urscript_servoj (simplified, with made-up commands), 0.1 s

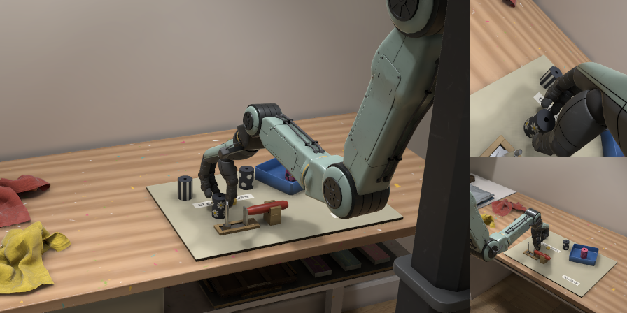R joints -3 15 82 7 -60 -12, 679 78 63, 0 0 -100, 97 24 0, 44, tips 19 23 149, 31 87 150, 8 87 150, -13 49 80. Torso joints 758. Base. Camera -832 725 933, 83 -37 -42, -40 -92 2
servoj([-0.0600, 0.2615, 1.4300, 0.1268, -1.0554, -0.2069])
rq_move(157)
set_thumb([0.019, 0.023, 0.149])
set_index([0.031, 0.087, 0.150])
set_middle([0.008, 0.087, 0.150])
set_ring([-0.013, 0.049, 0.080])
set_torso([0.758])
set_base([0.000, 0.000, 0.0000])

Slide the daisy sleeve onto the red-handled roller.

servoj([-0.0601, 0.2612, 1.4151, 0.1277, -1.0394, -0.2092])
rq_move(177)
set_thumb([0.019, 0.028, 0.149])
set_index([0.031, 0.082, 0.150])
set_middle([0.008, 0.082, 0.150])
set_ring([-0.013, 0.048, 0.079])
